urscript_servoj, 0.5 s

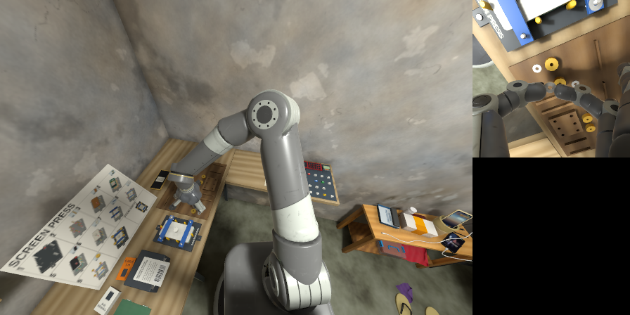R joints -5 41 51 119 -63 47 28, 389 351 79, 4 5 -100, 66 75 6, 10, tips 0 -19 158, 30 100 174, 0 14 160, -30 100 174. Torso joints 763. Base. Camera 18 153 831, 67 -3 -74, -5 -100 0
servoj([-0.0804, 0.7148, 0.8840, 2.0788, -1.1080, 0.8166, 0.4850])
rq_move(238)
set_thumb([0.000, -0.019, 0.158])
set_index([0.030, 0.100, 0.174])
set_middle([0.000, 0.014, 0.160])
set_ring([-0.030, 0.100, 0.174])
set_torso([0.763])
set_base([0.000, 0.000, 0.0000])

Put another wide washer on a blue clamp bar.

servoj([-0.2269, 0.6519, 0.8560, 2.1974, -1.1332, 0.7285, 0.9474])
rq_move(255)
set_thumb([0.000, -0.016, 0.156])
set_index([0.030, 0.101, 0.174])
set_middle([0.000, 0.010, 0.158])
set_ring([-0.030, 0.100, 0.173])
set_base([0.000, 0.000, -0.0004])
